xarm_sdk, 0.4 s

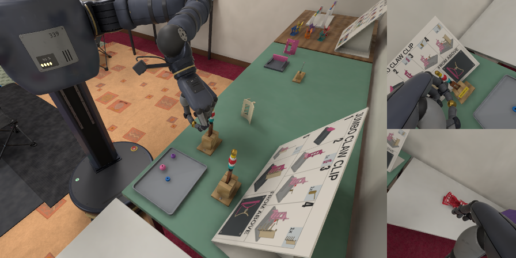R 477 -294 384, 0 0 -100, 100 0 0, 96, tips 15 -12 123, 21 106 124, 4 106 125, -13 107 122, -28 104 102. L 594 202 199, 1 0 -100, -100 1 -1, 3, tips 18 -34 106, 18 -58 108, 7 -45 63, -10 -43 56, -22 -41 51. Base. Camera 903 -51 584, -56 44 -70, 63 77 -1
right.set_servo_cartesian([476.9, -294.0, 384.5, -179.9, -0.1, 90.0])
right.set_gripper_position(850)
right.move_thumb(15.0, -12.0, 123.1)
right.move_index(21.1, 105.6, 124.2)
right.move_middle(4.0, 106.3, 125.3)
right.move_ring(-12.5, 106.7, 121.6)
right.move_little(-28.1, 104.4, 102.2)
left.set_servo_cartesian([594.1, 201.9, 199.1, -179.3, 0.0, -90.8])
left.set_gripper_position(25)
left.move_thumb(17.8, -33.8, 106.0)
left.move_index(18.5, -58.0, 107.8)
left.move_middle(6.5, -45.2, 62.7)
left.move_ring(-10.1, -43.0, 55.6)
left.move_little(-21.8, -41.4, 50.9)
base.move(0.0, 0.0, 0.0)

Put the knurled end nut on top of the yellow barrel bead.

right.set_servo_cartesian([476.9, -294.0, 384.3, -180.0, 0.0, 90.0])
left.set_servo_cartesian([557.2, 285.5, 203.2, -180.0, 0.2, -86.7])
left.set_gripper_position(0)
left.move_thumb(18.0, -37.4, 103.8)
left.move_index(19.2, -54.2, 105.4)
left.move_middle(6.5, -44.9, 62.8)
left.move_ring(-10.4, -42.6, 55.6)
left.move_little(-21.4, -41.4, 50.9)
base.move(0.2, 0.0, 0.0)
